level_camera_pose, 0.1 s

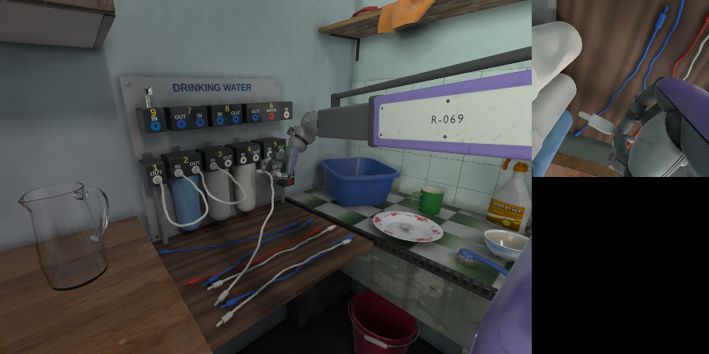R -22 235 775, -95 20 -23, 21 98 -1, 0, tips 18 39 104, 20 54 103, 7 32 70, -8 29 64, -17 31 56. Base. Camera 462, -1 31 95, 100 3 0
R495559444405520477521598499000t500500500i500500500m500500500r500500500l500500500 B500500500

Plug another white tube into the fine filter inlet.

R489554447403508476507600507000t503524481i505479480m500500501r500499499l500500501
